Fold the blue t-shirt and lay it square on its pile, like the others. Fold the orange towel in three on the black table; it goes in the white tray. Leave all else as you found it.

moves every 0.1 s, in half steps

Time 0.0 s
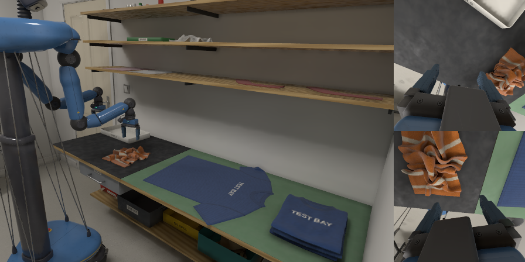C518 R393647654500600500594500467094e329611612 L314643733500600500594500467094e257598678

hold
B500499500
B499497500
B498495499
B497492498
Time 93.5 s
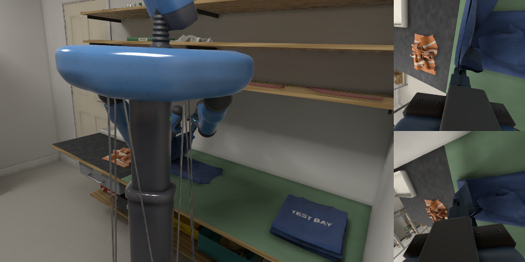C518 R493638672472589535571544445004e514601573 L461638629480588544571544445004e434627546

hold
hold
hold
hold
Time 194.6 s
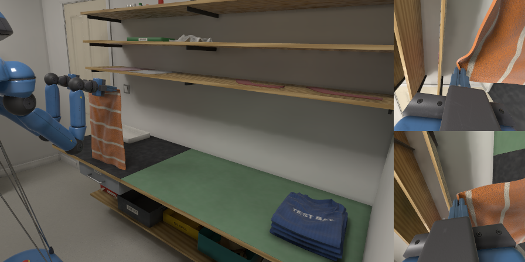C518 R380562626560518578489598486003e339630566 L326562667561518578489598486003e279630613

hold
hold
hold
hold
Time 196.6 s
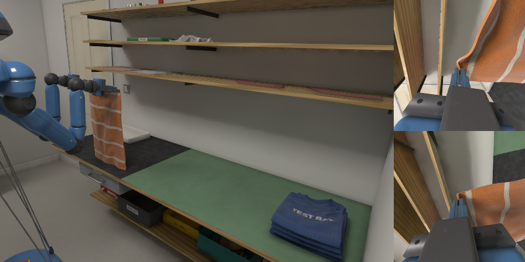C518 R380562626560518578489598486003e339630566 L326562667561518578489598486003e279630613

hold
hold
hold
hold
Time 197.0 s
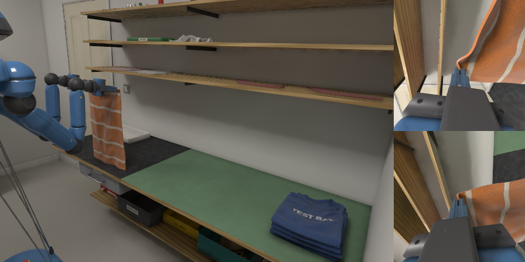C518 R380562626560518578489598486003e339630566 L326562667561518578489598486003e279630613

hold
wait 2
R498492496 L497492497502500499500
R498484494 L494484496
R497482493501500497500 L493482494
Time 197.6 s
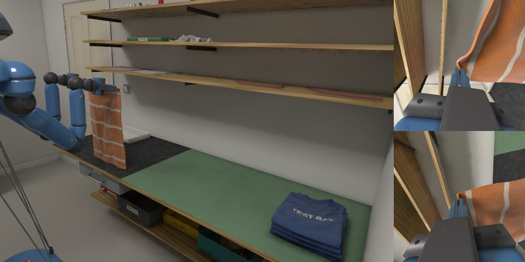C518 R380560625560517578489598486003e339629567 L326560667561517578489598487003e280629613

R496482491 L493482494501500497500
R495482489502500499500 L492482492
R493482490502500499500 L491482493502500499500
R493484490 L490484491504500498500
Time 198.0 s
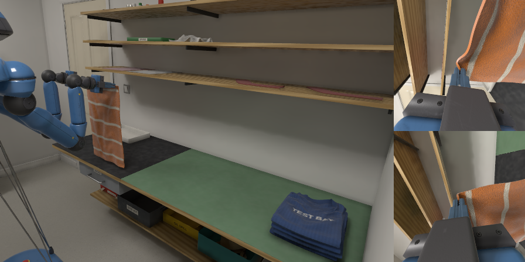C518 R379556623560516578490599487003e340626569 L324556665561516578490599488003e282626615

R493486488504500498500 L489486489
R492486486 L489486489
R493490488501500497500 L492488491502500499500
R495494493 L495496493
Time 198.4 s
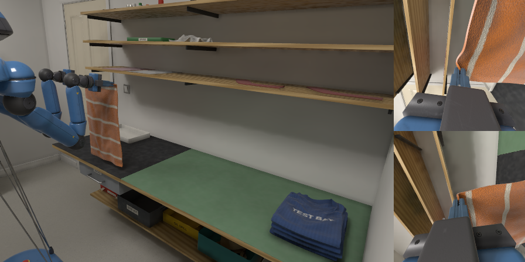C518 R377554620561514578491599488003e340625571 L322554663561515578491599489003e283625615

hold
hold
hold
hold
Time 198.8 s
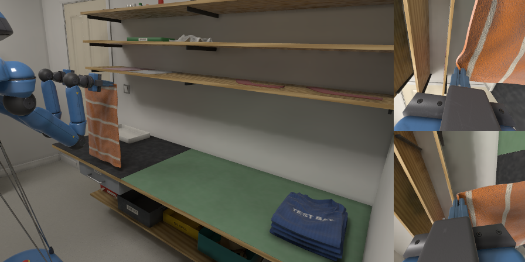C518 R377554620561514578491599488003e340625571 L322554663561515578491599489003e283625615

hold
hold
hold
hold
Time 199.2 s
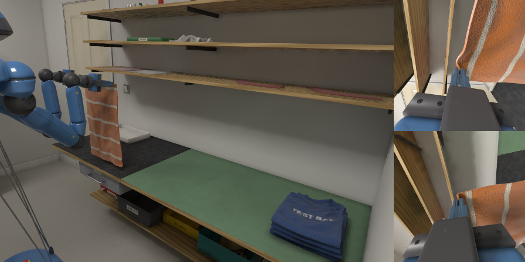C518 R377554620561514578491599488003e340625571 L322554663561515578491599489003e283625615

hold
hold
hold
hold
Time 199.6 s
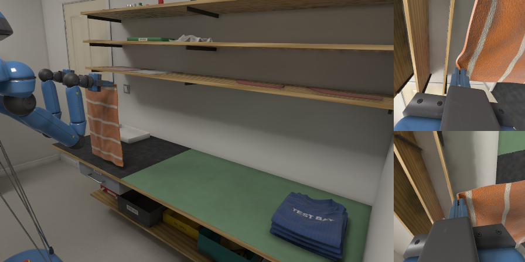C518 R377554620561514578491599488003e340625571 L322554663561515578491599489003e283625615

hold
hold
hold
hold
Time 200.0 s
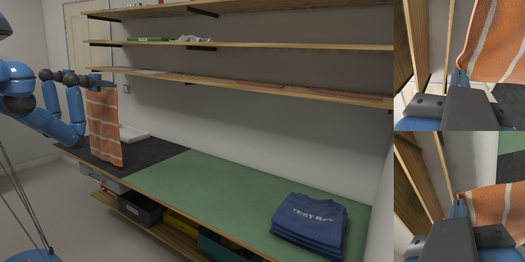C518 R377554620561514578491599488003e340625571 L322554663561515578491599489003e283625615

hold
hold
hold
hold
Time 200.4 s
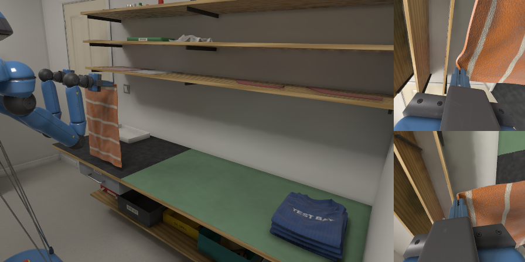C518 R377554620561514578491599488003e340625571 L322554663561515578491599489003e283625615

hold
hold
hold
hold
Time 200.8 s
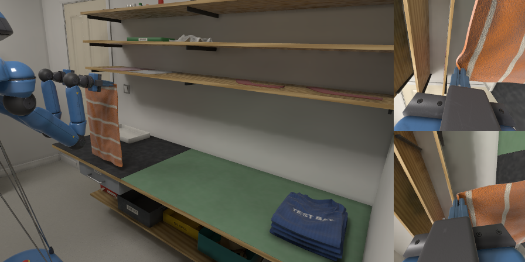C518 R377554620561514578491599488003e340625571 L322554663561515578491599489003e283625615

hold
hold
hold
hold
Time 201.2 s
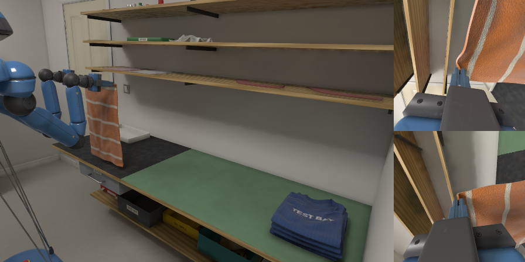C518 R377554620561514578491599488003e340625571 L322554663561515578491599489003e283625615

hold
hold
hold
hold
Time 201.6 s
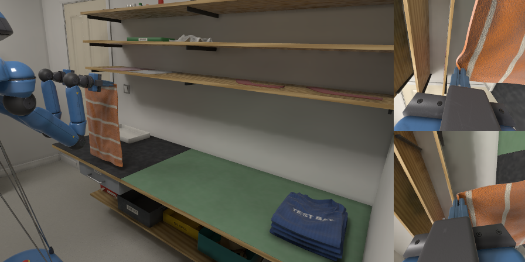C518 R377554620561514578491599488003e340625571 L322554663561515578491599489003e283625615

hold
hold
hold
hold
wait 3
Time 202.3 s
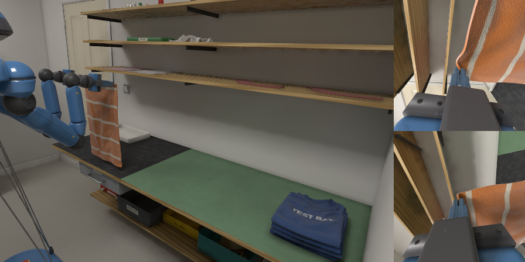C518 R377554620561514578491599488003e340625571 L322554663561515578491599489003e283625615

hold
hold
hold
hold
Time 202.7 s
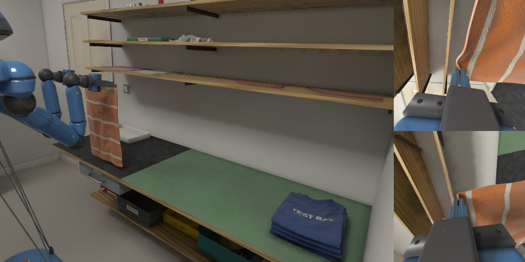C518 R377554620561514578491599488003e340625571 L322554663561515578491599489003e283625615

hold
hold
hold
hold
R503508503 L502506504
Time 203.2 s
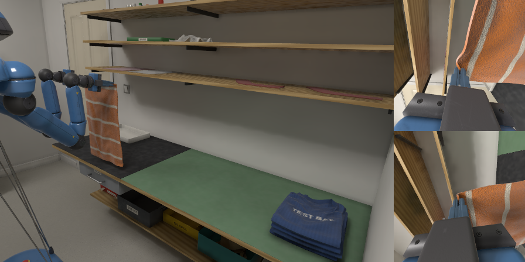C518 R377554620561514578491599488003e340625571 L322554663561514578491599489003e283625615

R508516508499500503500 L507514510498500501500
R509518511497500503500 L510518513
R511518515 L510520513496498502500
R513520516496500502500 L511520515497498503500
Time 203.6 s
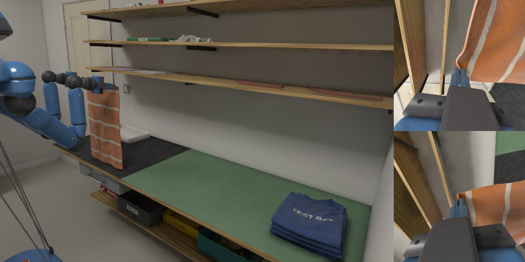C518 R379558623560517578490599486003e340627569 L324558666560517578490599486003e281627614

R513522514 L512520517497500503500
R513522516497500503500 L512522519496500502500
R517520519497500503500 L515520520496500502500
R518520523497500503500 L518520523497500503500
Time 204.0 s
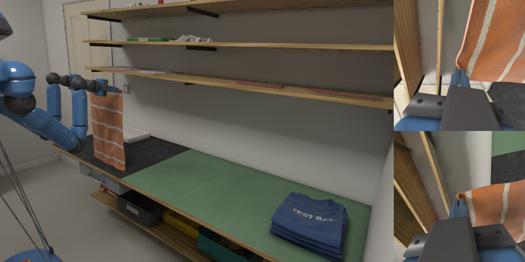C518 R382563627560520577487598484003e341629566 L327562670560520578488598484003e279629614

R519520524497500503500 L519520524495500504500
R520520526494500502500 L519520524
R520520526494500502500 L520520526497500503500
R520520526497500503500 L520522526495500504500
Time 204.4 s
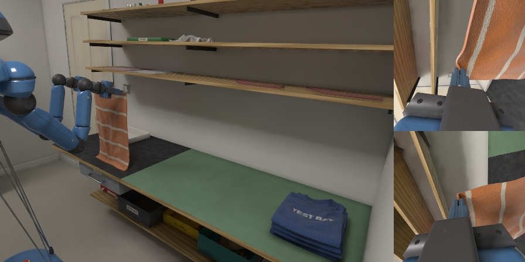C518 R388568634559525577485597480003e342629566 L332568677559525577484597480003e278629615

R520520526497500503500 L520520526494500502500
R519522524495500504500 L522522526495500504500
R519522524495500504500 L521522524497500503500
R521524524494500502500 L518522523497500503500
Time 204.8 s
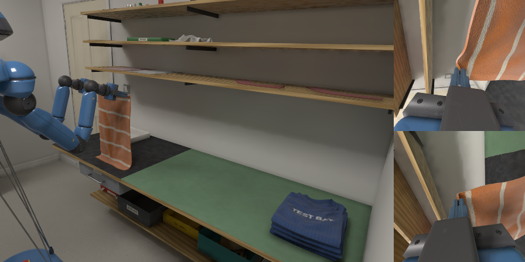C518 R392573640558530576482595477003e343629566 L337573682558529576482596477003e277629616

R519524524496500502500 L516522523495500504500
R518524523497500503500 L517524525494500502500
R518524523495500504500 L519524524494500502500
R518524523495500504500 L518524523495500504500
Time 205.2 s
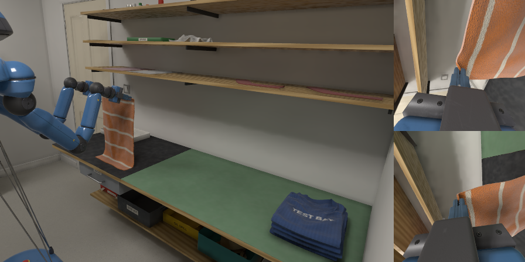C518 R397579645558534574479594474003e344628565 L341579688558534575480594473003e277628617

R519524524495500504500 L518524523495500504500
R518524523494500502500 L518526523497500503500
R516524523494500502500 L518526523497500503500
R516526523495500504500 L516526523495500504500
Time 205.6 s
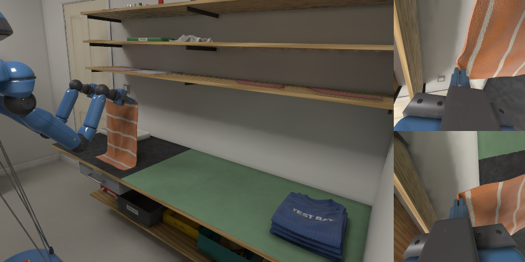C518 R401585651557538573477593470003e345627566 L345585694557537574477593471003e277627618

R518526521495500504500 L516524523495500504500
R518526523495500504500 L518526523494500502500
R518526523495500504500 L518526523494500502500
R518526521495500504500 L516526522495500504500
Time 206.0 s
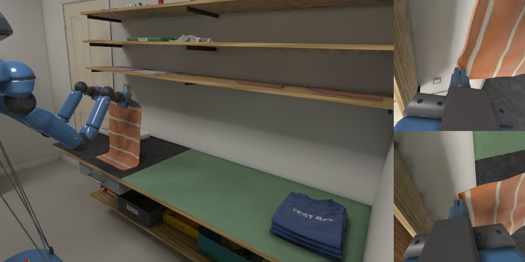C518 R405591656556542572474591467003e347626567 L350591699556542572475591467003e278626620

R518526521495500504500 L516526522495500504500
R516526522495500504500 L518526521495500504500
R516526522495500504500 L518526521495500504500
R518528521495500504500 L516528522495500504500
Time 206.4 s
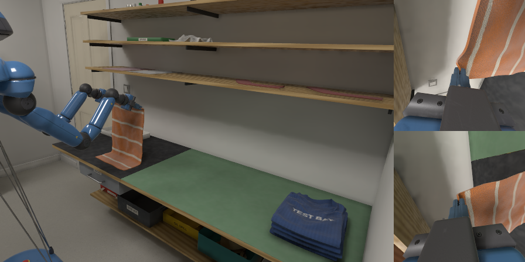C518 R408596660554546570471589464003e348624568 L353596703554546571472589464003e279624622

R518528521494500502500 L516526522495500504500
R516528522494500502500 L518526521493500505500
R516526522495500504500 L518528521495500504500
R518526521495500504500 L516526523495500504500
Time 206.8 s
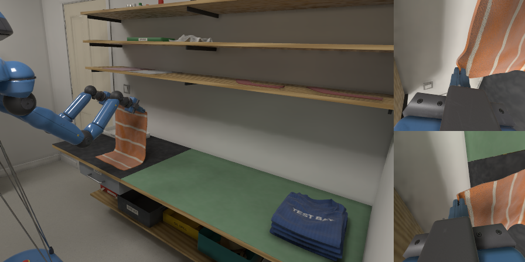C518 R412603666553550568469586460003e350621570 L357603708553550569469587461003e280621624

R518526521495500504500 L516526522495500504500
R516526522495500504500 L518526521494500502500
R516526522495500504500 L516526522494500502500
R515526520495500504500 L515524520495500504500
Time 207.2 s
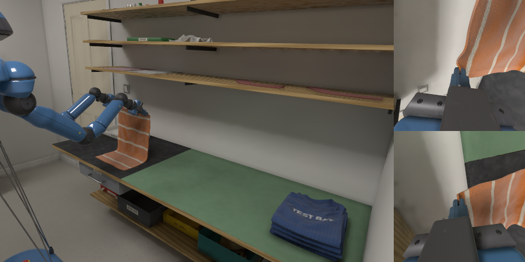C518 R416609671552554566467584457003e352618572 L361609714551554567467584457003e282618626

R514524518 L514524518495500504500
R513520516497500503500 L513522516
R513520514495500504500 L511522515496500502500
R513518514 L511518515497500503500
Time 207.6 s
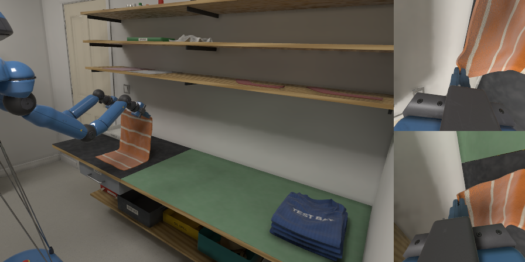C518 R420615675550558564464581454003e354614574 L364615718550558565465582454003e283615628

R510518513496500502500 L510516513497500503500
R510516513496500502500 L509516511496500502500
R509514511496500502500 L509514511496500502500
R504508505 L505508507
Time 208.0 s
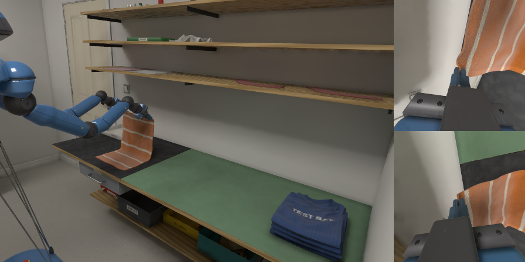C518 R422619678549560563463580452003e355611576 L367618721549560563463580453003e285611630

hold
hold
hold
hold
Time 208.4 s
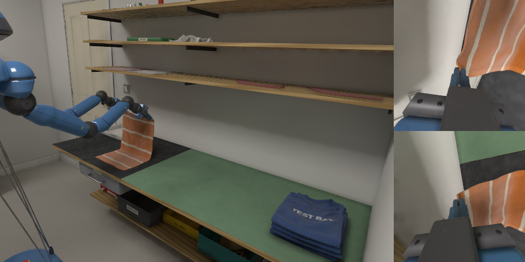C518 R422619678549560563463580452003e355611576 L367618721549560563463580453003e285611630

hold
R500498500 L500498500
hold
hold
hold
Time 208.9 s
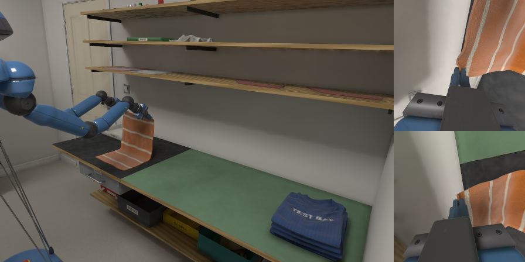C518 R422618678549560563463580452003e355611576 L367618721549560563463580453003e285611631

hold
hold
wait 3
L497498497
R497498497 B501500500
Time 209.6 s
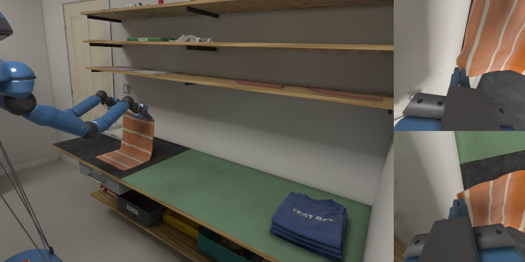C518 R422618678549560563463580452003e355611576 L366618721549560563463580453003e285611630

R496498495 L497500497 B502500500
R496500495 L496500495 B503500500
R496502495 L495500493 B504500500
R495500493 L495500493 B505500500
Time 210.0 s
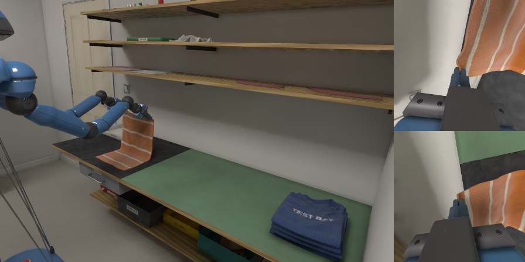C518 R422618678549560563463580452003e355612577 L366618721549560563463580453003e285612631

R493500490 L494500492 B505500500
R492500491499500503500 L493500490 B506500500
R491498489 L491498489 B507500500
R490498487 L490498487 B508500500
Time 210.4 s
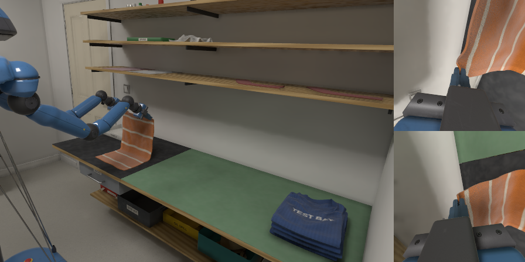C518 R422618678549561563463580452003e356614578 L366618721549560563463580453003e286614632

R490500487 L490500487 B508500500
R490500487 L488500488 B509500500
R489500485 L487500486 B509500500
R486500482 L487500484 B510500500
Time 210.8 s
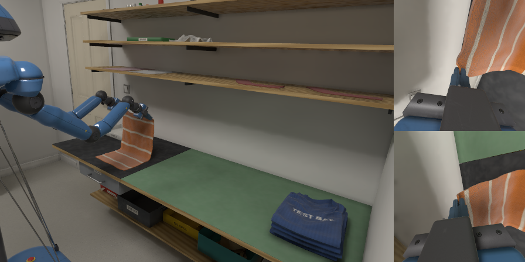C518 R422619678549561563463579452003e357617579 L366618721549560563463580453003e286618633

R486500482 L486498482 B511500500
R486498482 L485498480 B512500500
R485500480 L485500480499500503500 B512500500
R485500480 L485500480 B513500500
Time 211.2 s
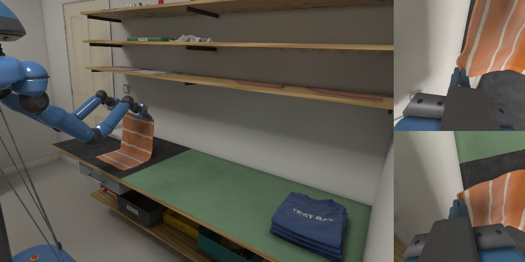C518 R422618678549561563463580452003e358621580 L366618721549560563463580453003e288621635

R484500478 L484500478 B513500500
R482498479 L482500479 B514500500
R482500477 L482500477 B514500500
R482500477 L482498477 B515500500
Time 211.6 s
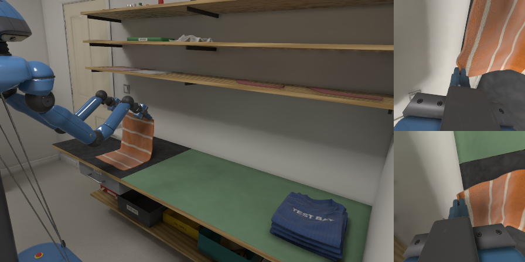C518 R422618678549561563463580452003e360625582 L366618721549560563463580453003e289625637

R482500477 L481500476 B515500500
R481500476 L481500476 B515500501
R481500476 L481500476 B515500501
R480498474 L480498474 B516500500
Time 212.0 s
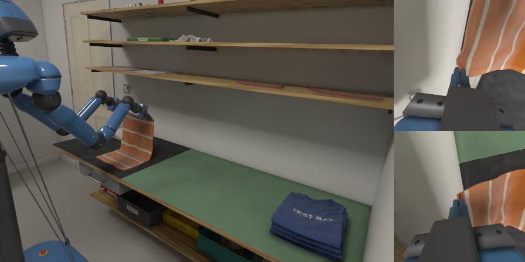C518 R422618678549561563463580452003e361629584 L366618721548560563463580452003e290629639

R480498474 L480500474 B517500499
R480500474 L480500474 B517500500
R480500474 L480500474 B516500500
R478500474 L480498474 B516500500
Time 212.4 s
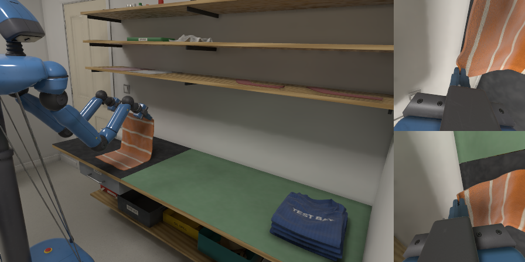C518 R422618678549561563463580452003e363633586 L366618721549560563463580452003e292633641

R478498474 L478498474 B517501500
R479498472 L477498473 B517501500
R480500474 L478502474 B517500500
R480500474 L478500474 B517499500
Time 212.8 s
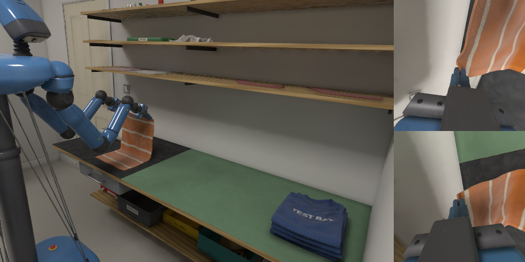C518 R421618678549561563463580452003e365636589 L366618721549560563463580452003e294636644

R480500474500500500500 L480500474 B517500500
R479500472 L482500473 B517500500
R478500474 L480500474 B517500500
R479500476 L478498474 B516500501
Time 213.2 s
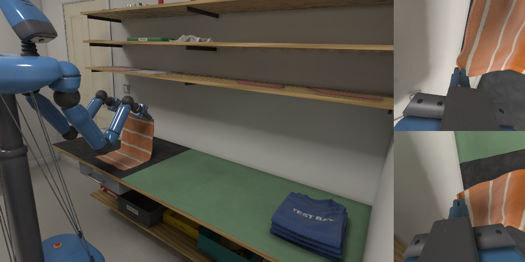C518 R422618678549560563463580452003e367639591 L366618721548560563463580452003e296639646

R480500474 L478500474 B516500501
R480498474 L480498474 B516500500
R481498476 L483498475 B516500500
R481500476 L482500477 B515500500
